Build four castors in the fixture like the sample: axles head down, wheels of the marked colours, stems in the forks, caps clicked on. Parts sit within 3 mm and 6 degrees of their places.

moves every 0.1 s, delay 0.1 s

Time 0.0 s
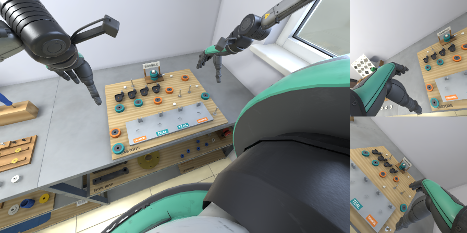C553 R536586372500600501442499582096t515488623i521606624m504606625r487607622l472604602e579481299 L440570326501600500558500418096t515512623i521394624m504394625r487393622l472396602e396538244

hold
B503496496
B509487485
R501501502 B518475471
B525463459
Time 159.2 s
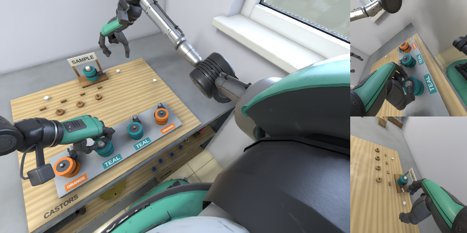C557 R448588378500600500400500508060t515509625i524584626m506584625r490540566l479539559e529564324 L448608290500600500430500428005t518468606i518440608m507457565r490460558l479460553e395575200

hold
hold
Lm500499499r500499499l500499499
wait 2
L501498499
hold
L500499500
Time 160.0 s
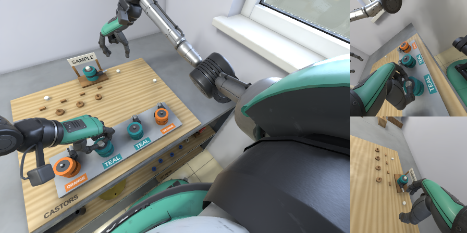C557 R448588378500600500400500508060t515509625i524584626m506584625r490540566l479539559e529564324 L448608290500600500430500428005t518468606i518440608m507455562r490458556l478458551e395575200

hold
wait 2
Rt500498500i499503500m500495498
Rt500492501i496510501m499481489
Rt500484500i494516500m499463469
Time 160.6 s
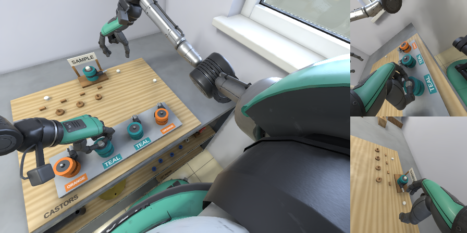C557 R448588378500600500400500508060t515509625i524585626m506583625r490540566l479539559e529564324 L448608290500600500430500428005t518468606i518440608m507455562r490458556l478458551e395575200

Rt500482499i494515499m500466460
Rt501487497i495511497m501480462
hold
Rt500498499
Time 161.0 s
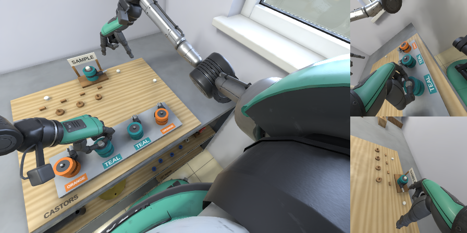C557 R448588378500600500400500508067t515492624i518602625m505546590r490540566l479539559e529564324 L448608290500600500430500428005t518468606i518440608m507455562r490458556l478458551e395575200

Rm500500497
Rm500500498
hold
R499500501500502500500t500508502i499497500 Lt500497498i501505498
R497500504500506500500t500513502i499491500 L500501500t500499500i500501500
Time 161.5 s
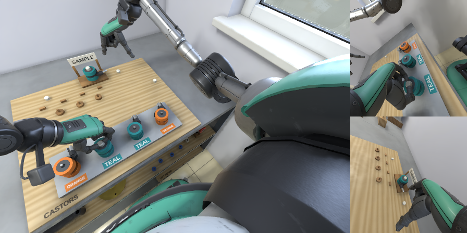C557 R448588378500600500400500508069t515488623i516601625m506544574r490540566l479539559e529564324 L448608290500600500430500428005t518468606i518440608m507455562r490458556l478458551e395575200

R495500506500511500500t500514502i499490500 L500502500t500501500i500499500
R493502509500515500500i500494499 L500501499t500502500i500498500
R492505511500517500500t500504499i500493491 L500498499t500503501
R491507512500519500500t500501497i501490484 L500493499t500504501i500498500
